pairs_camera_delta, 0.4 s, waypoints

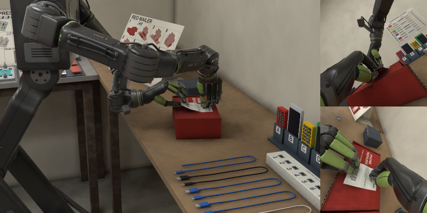R 154 -8 1681, 0 94 35, 24 -34 91, 0, tips 15 43 124, 21 53 126, 4 50 125, -13 51 122, -28 53 109. L 75 -17 1674, 88 43 18, -47 83 29, 0, tips 15 -39 123, 21 -53 125, 4 -55 125, -13 -51 121, -28 -52 109. Base. Camera 1471, -1 -94 -35

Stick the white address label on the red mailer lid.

R: position x=-1 y=+8 z=+1 rotation rx=-0.1 ry=+0.2 rz=-0.1 thumb thumb_x=+5 thumb_y=+32 thumb_z=-18 index index_x=-2 index_y=-19 index_z=-9 middle middle_x=+1 middle_y=-9 middle_z=-5 ring ring_x=+0 ring_y=+0 ring_z=+0 little little_x=+0 little_y=+1 little_z=+0 | L: position x=+1 y=-1 z=-1 rotation rx=+0.1 ry=+0.0 rz=+0.0 thumb thumb_x=+0 thumb_y=-1 thumb_z=+0 index index_x=+0 index_y=+1 index_z=+0 middle middle_x=+0 middle_y=+0 middle_z=+0 ring ring_x=+0 ring_y=+0 ring_z=+0 little little_x=+0 little_y=+0 little_z=+0 | base forward=+0 left=-1 turn_left=+0.0
